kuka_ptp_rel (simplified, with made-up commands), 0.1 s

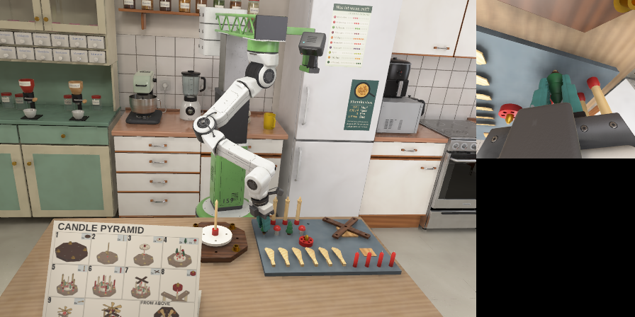R joints 72 57 -113 101 67 -72 108, 737 -93 57, -8 25 -97, -95 -31 0, 22. Torso joints 597. Base. Camera 1909 -623 834, -88 30 -36, 30 95 6

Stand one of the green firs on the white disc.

PTP_REL {A1 0.35, A2 1.42, A3 1.06, A4 1.71, A5 1.33, A6 -1.32, A7 0.08}
GRIP(0.1)
